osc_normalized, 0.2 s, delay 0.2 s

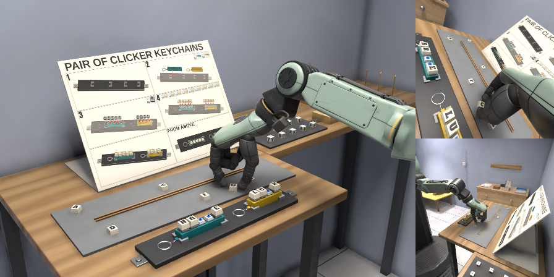R 584 148 25, 0 0 -100, 78 63 0, 11, tips 19 35 149, 21 78 150, 8 53 89, -13 48 80. Base. Camera -148 647 486, 80 -47 -38, -51 -86 0

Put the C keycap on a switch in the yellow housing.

[0.000, 0.000, 0.000, 0.000, 0.000, 0.000, 1.00, 0.001, 0.017, 0.000, 0.006, -0.020, 0.004, 0.000, 0.000, 0.000, 0.000, 0.000, 0.000, 0.000, 0.000, 0.000]
